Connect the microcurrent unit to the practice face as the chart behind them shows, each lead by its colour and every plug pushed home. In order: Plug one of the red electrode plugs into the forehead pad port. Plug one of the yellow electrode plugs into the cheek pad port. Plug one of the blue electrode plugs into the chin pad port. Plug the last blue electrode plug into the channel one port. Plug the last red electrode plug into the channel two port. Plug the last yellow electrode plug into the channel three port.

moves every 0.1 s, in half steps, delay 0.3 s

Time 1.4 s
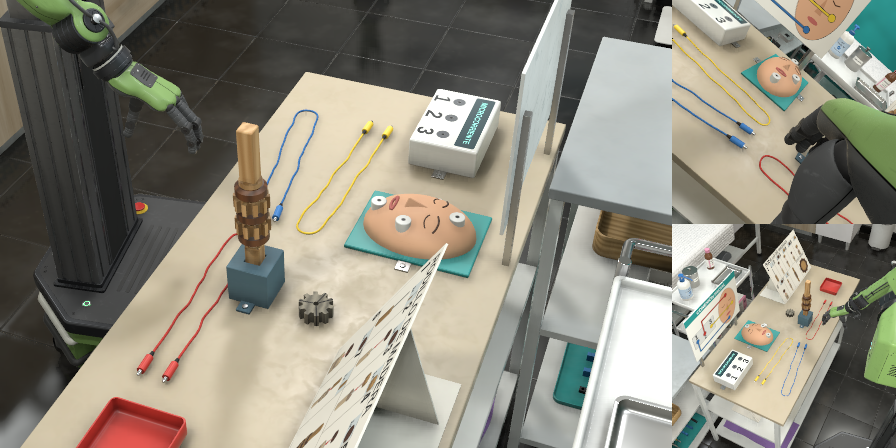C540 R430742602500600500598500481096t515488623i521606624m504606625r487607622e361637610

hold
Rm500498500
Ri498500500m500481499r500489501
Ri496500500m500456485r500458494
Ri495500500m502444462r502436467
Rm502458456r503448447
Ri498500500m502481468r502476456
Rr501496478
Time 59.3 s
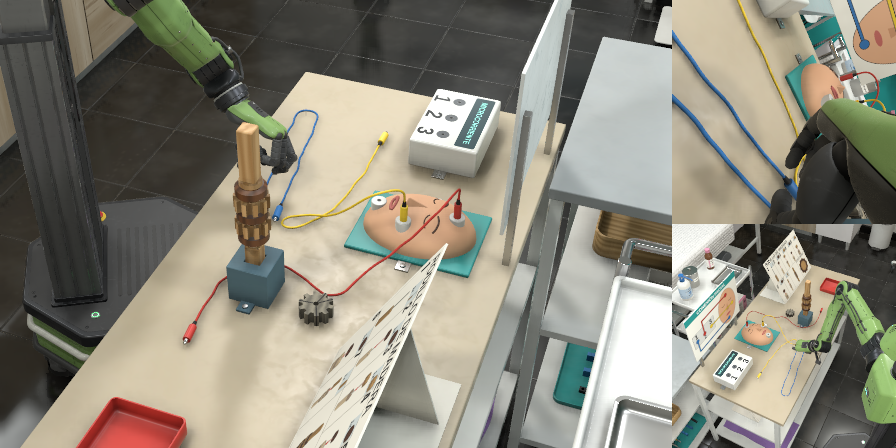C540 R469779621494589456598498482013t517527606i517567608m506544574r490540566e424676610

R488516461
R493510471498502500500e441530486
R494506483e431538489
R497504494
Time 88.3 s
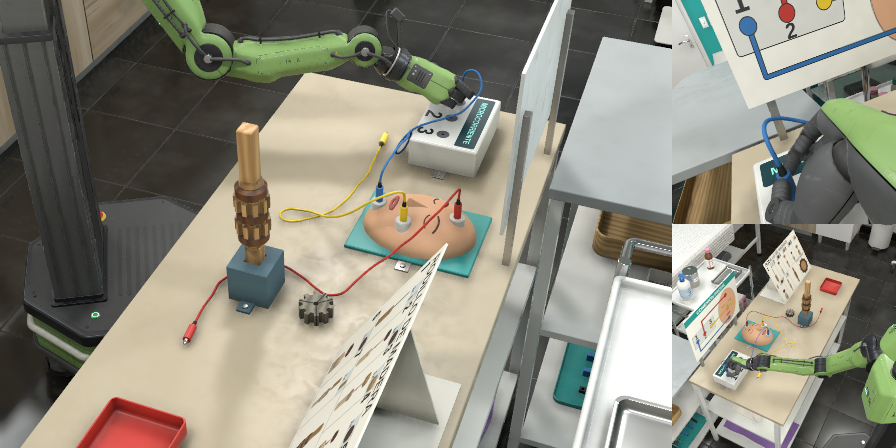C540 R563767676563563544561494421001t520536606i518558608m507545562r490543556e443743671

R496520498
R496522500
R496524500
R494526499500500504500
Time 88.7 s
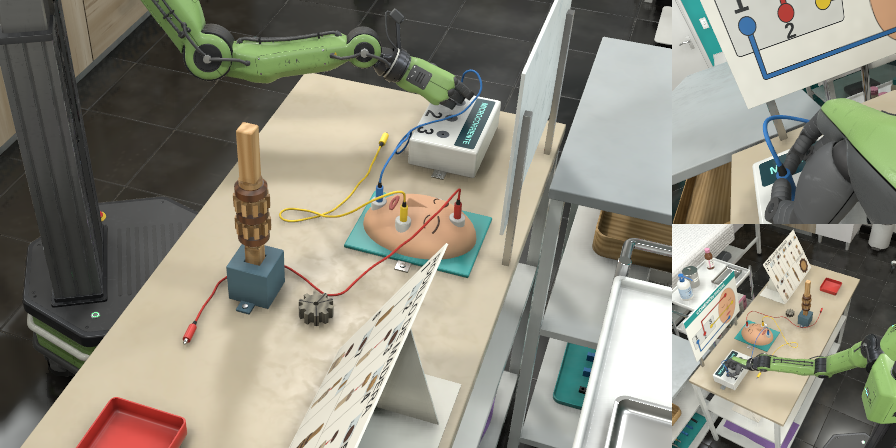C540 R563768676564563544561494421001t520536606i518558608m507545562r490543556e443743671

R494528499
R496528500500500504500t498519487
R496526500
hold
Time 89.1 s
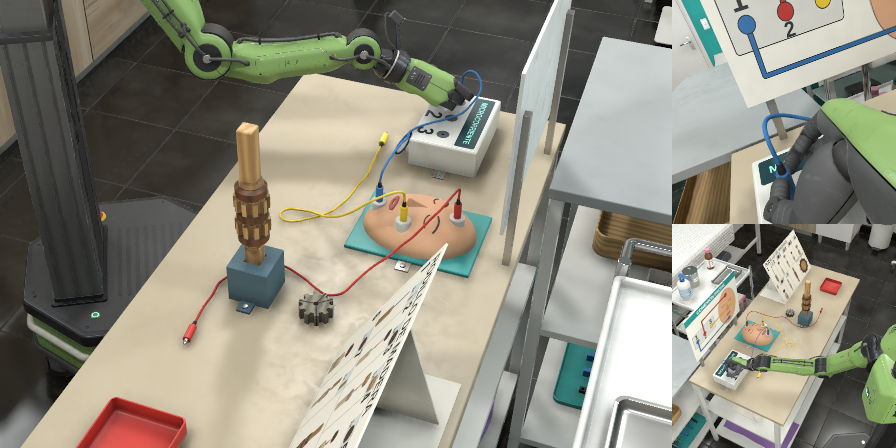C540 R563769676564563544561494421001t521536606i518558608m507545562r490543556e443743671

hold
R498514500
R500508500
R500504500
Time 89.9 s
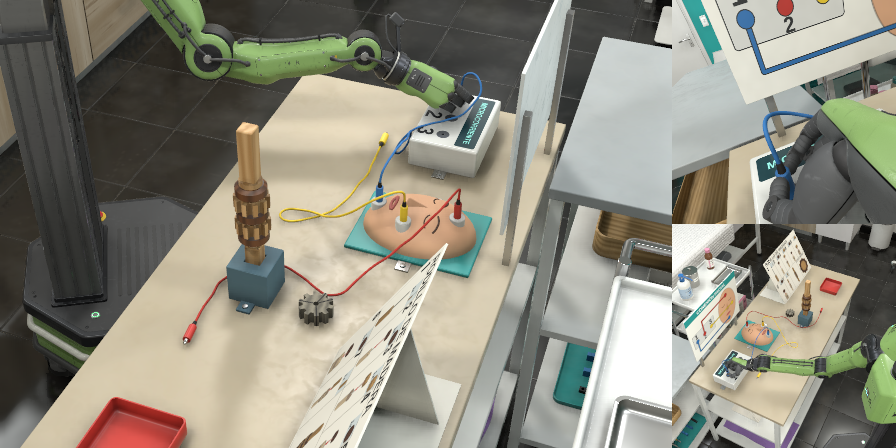C540 R563770676563564544561494421001t522536606i518558608m507545562r490543556e443743671

Rt495512493i503487492
Rt495514491i503485490
Rt497516490i504483489
R498500500t498518488i504481487
R498500500t498520486i504480485
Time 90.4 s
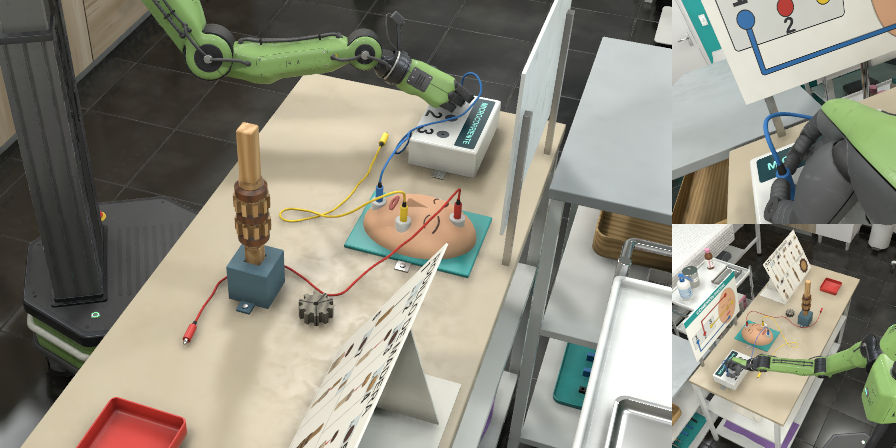C540 R563769676563564544561494421001t520536607i518558608m507545562r490543556e443743671

Rt499516490i504483489
Rt499507497i501493497
Rt500499500i500501500
Rt500498500i500502500
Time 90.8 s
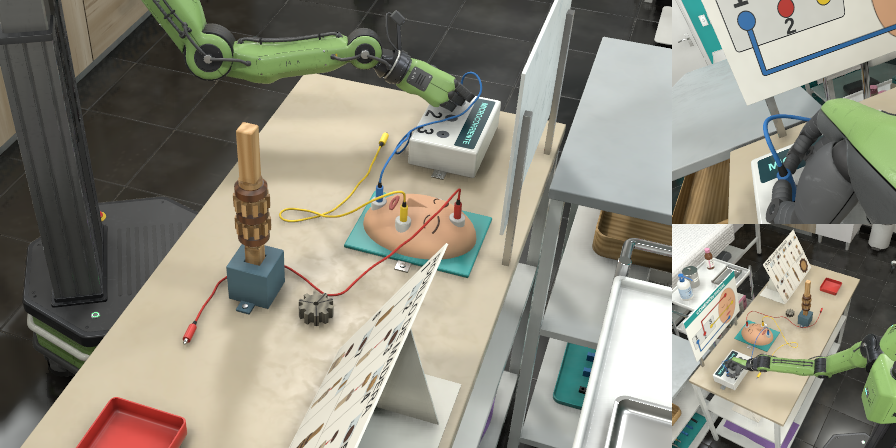C540 R563769676563564544561495421001t519535607i519558608m507545562r490543556e443743671

Rt500496500i500503500
Rt500496500i499504500
Rt499493500i499507499m500499505r500498504
Rt499496500i499505499m500499506r500499505
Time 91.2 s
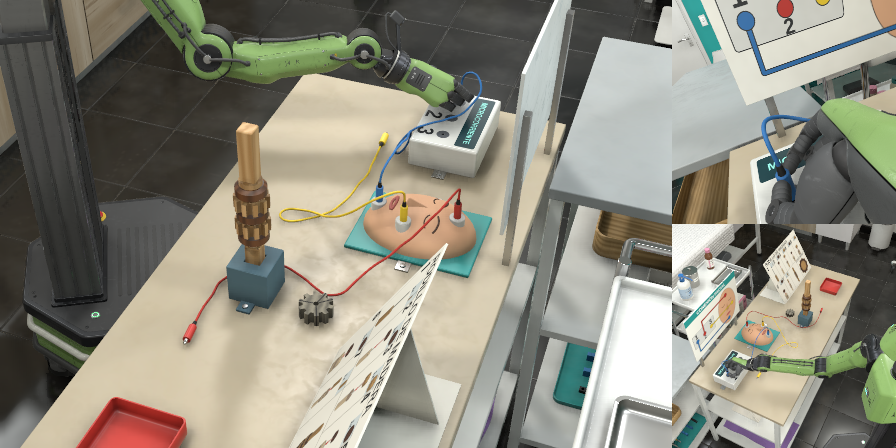C540 R562769676563564544561495421004t519534607i518560609m507545562r490543556e443743671

Rm499500507r500499505
Rm499500506r500499506
Rm500500505r500499505
R496494498500500500500m500499504r500499504
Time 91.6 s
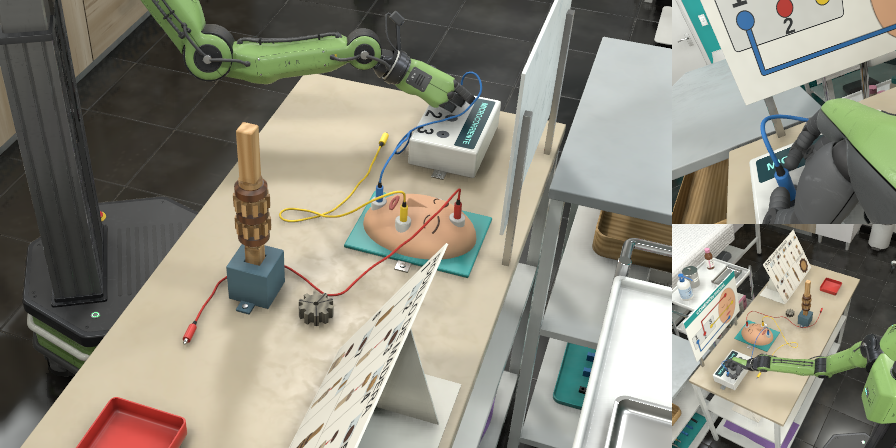C540 R563769676563564544561495421012t518528607i517566608m507544567r490541560e443743671

R492486495m500500502
R487470493498502500500m500500501r500500501
R483454490498504498500
R483434490498504498500
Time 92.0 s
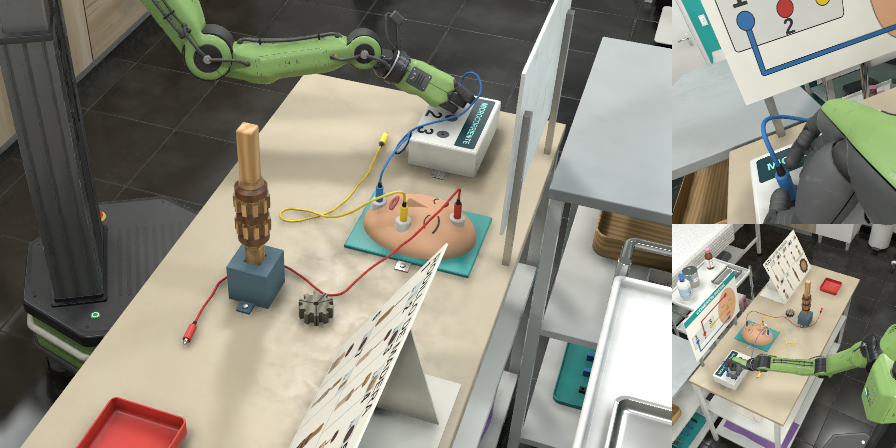C540 R562769675563564544561494421012t518528607i517566608m506544573r490540565e443743671

R485420490498504498500
R490426495498504500500
R496446500498502500500
R500470500
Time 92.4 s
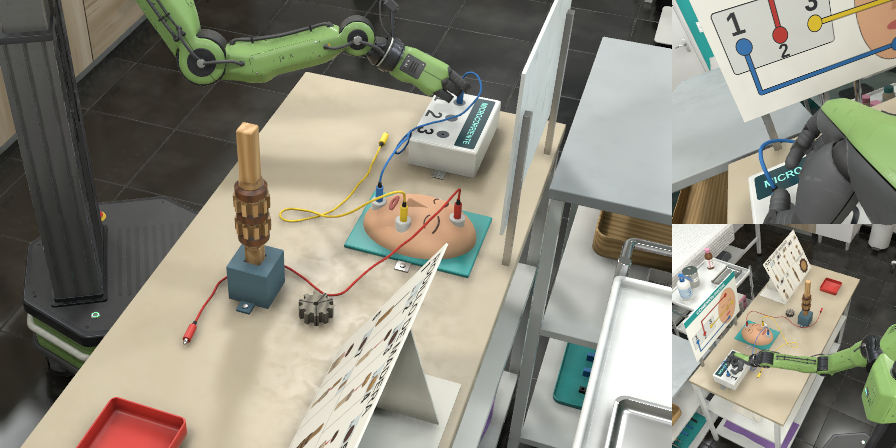C540 R559757673565564541559493419012t518528607i517566608m506544574r490540566e440743666

R500488500
R500498500500500500500
hold
hold
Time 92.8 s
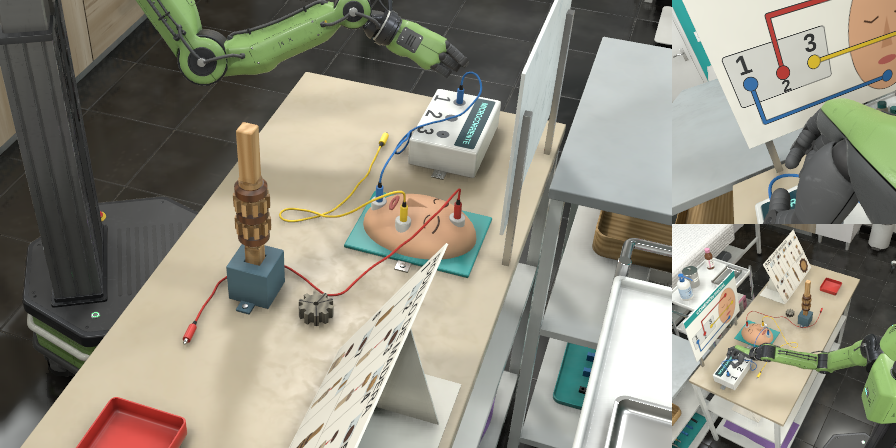C540 R558747672566564539557491418012t518528607i517566608m506544574r490540566e442742665

hold
hold
R502502502
hold
R500500500
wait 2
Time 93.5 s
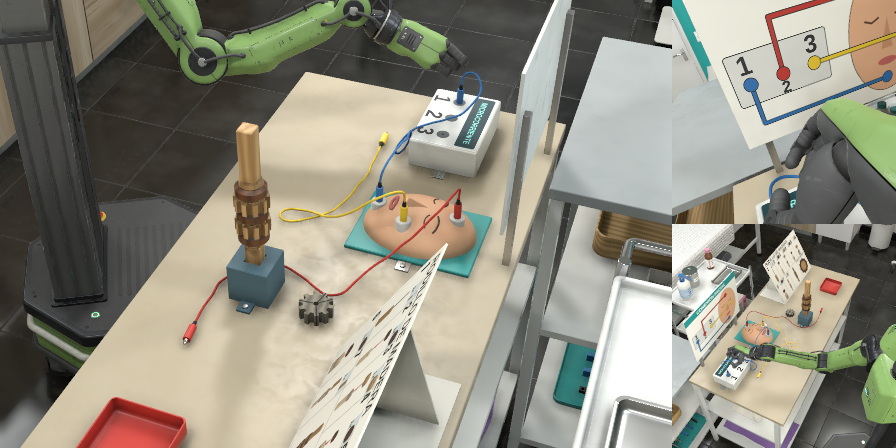C540 R558747672566564539557491419012t518528607i517566608m506544574r490540566e442742665

R495508485498500496500
R489516467497500494500
R479526448495500489500
R471532433492498485500
R460536421490494481500
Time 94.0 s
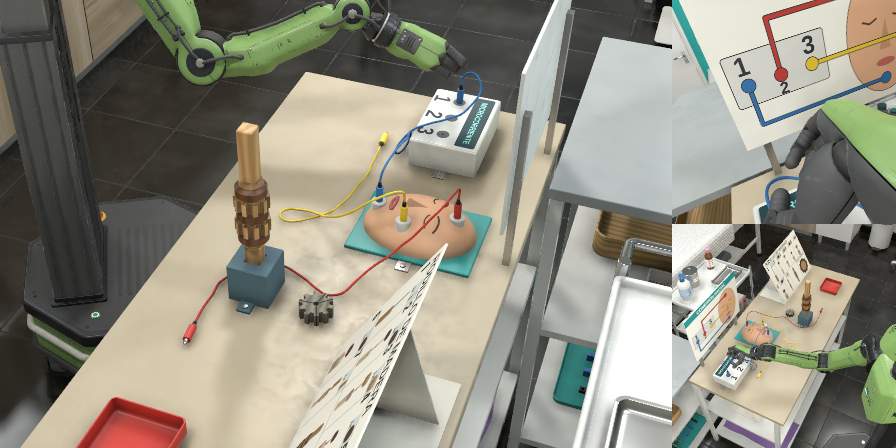C540 R558748670567563539557490418012t518528607i517566608m506544574r490540566e441742664

R452536419490488479500
R445532426488482481500
R442526436490478483500
R439522449492474485500
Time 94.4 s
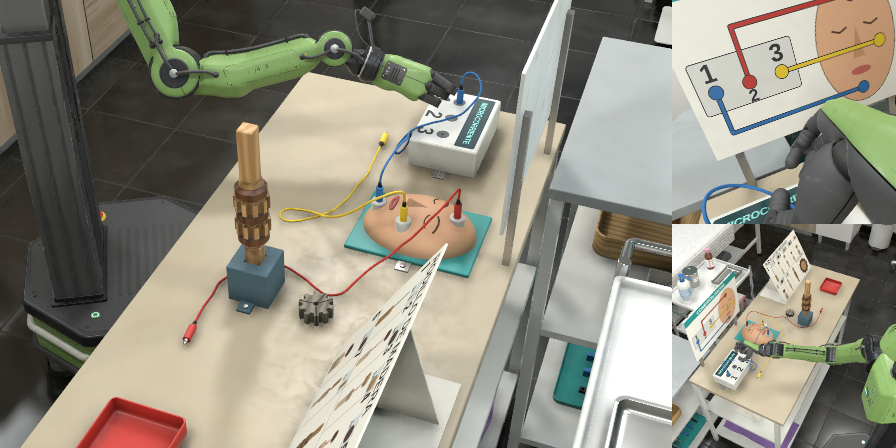C540 R549756653574556538558476422012t518528607i517566608m506544574r490540566e426742648

R434522461493470487500
R429520468495466489500
R426520472495464491500
R422518474497464494500
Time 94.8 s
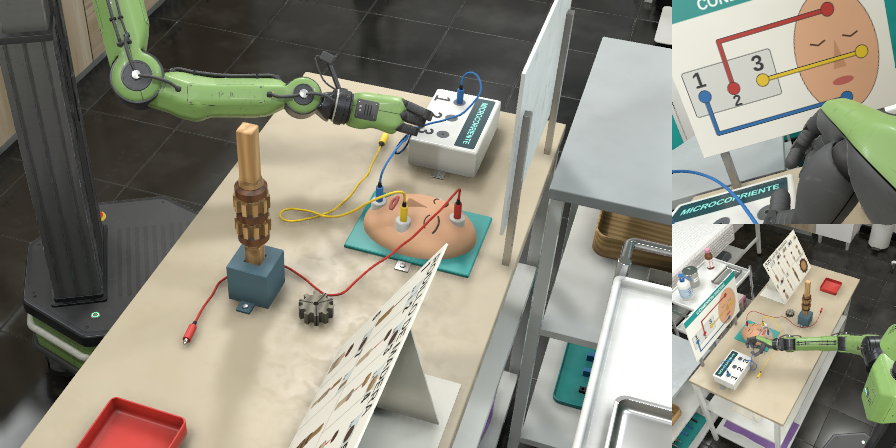C540 R536761642571551548568464437012t518528607i517566608m506544574r490540566e413735633

R416518473498464496500
R411518471498464500500
R405518468496466502500
R405514464498468502500
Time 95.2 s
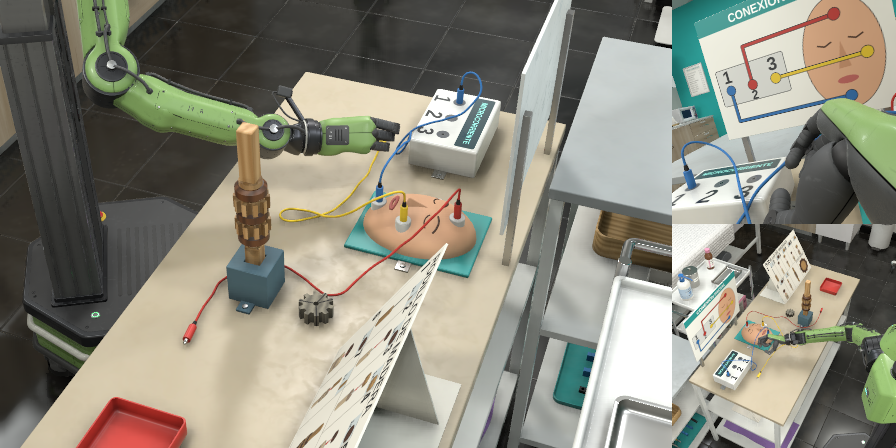C540 R519765636559549564580459457012t518528607i517566608m506544574r490540566e405726623

R406512460498470504500
R406510456495474506500
R406508454495476506500
R409504450495480508500
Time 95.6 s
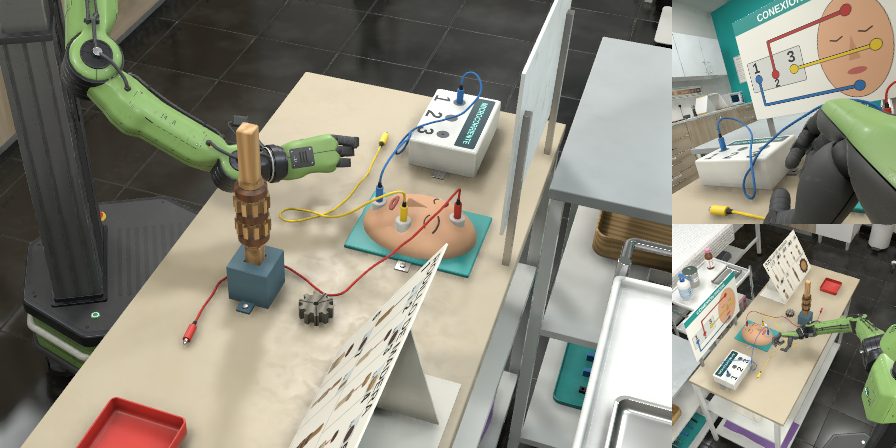C540 R498769628542552575589459478012t518528607i517566608m506544574r490540566e401717617

R411504445493484509500
R414502441489486509500
R416500439487488511500
R418496435487492513500
